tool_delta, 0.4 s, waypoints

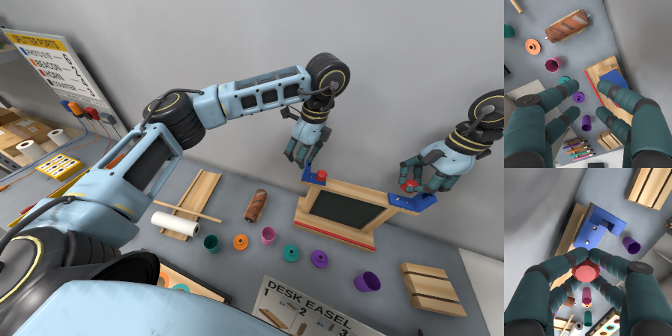R 440 372 272, -5 100 -2, 12 -1 -99, 0, tips 20 -7 128, 19 8 129, -19 10 130, -19 -15 130. L 141 343 345, 0 100 0, 74 0 67, 20, tips 19 18 131, 19 -18 131, -19 -18 131, -19 18 131. Base. Head 23 48. Camera 691, 0 74 67, 100 0 0

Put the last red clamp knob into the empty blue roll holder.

R501499499500499508500t498507497i500487493m500485492r500518492 L501502501500500500501t500500500i500500500m500500500r500500500 B500500500 E500500
